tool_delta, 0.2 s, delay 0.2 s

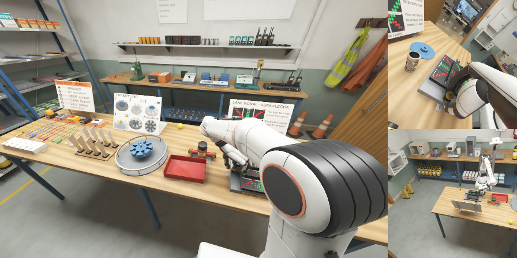R 220 578 441, 5 100 -3, 96 -5 -27, 40, tips 21 35 177, 34 97 178, 9 97 177, -14 57 93, -31 57 81. Base. Camera 655, 0 59 81, 100 0 0

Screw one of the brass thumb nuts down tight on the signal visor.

R498501501499506404493t500506500i500494500m500495500r500500501l502498503 B500500500
